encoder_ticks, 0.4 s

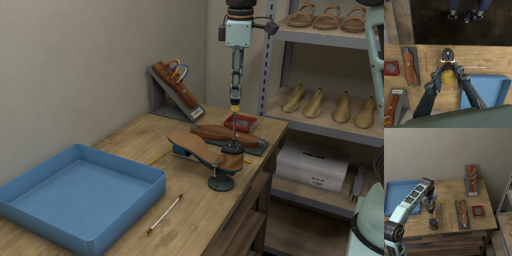R joints -17 14 -47 90 10 81 -48, 446 -170 322, 0 0 -100, -29 96 0, 30. Torso joints 360. Base. Camera 127 677 657, 42 -79 -45, -88 -47 0
1859,2212,1513,3070,2165,2964,1504,30,360,0,0,2048

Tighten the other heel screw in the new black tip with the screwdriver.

1916,2218,1584,3050,2155,2964,969,21,360,0,0,2048
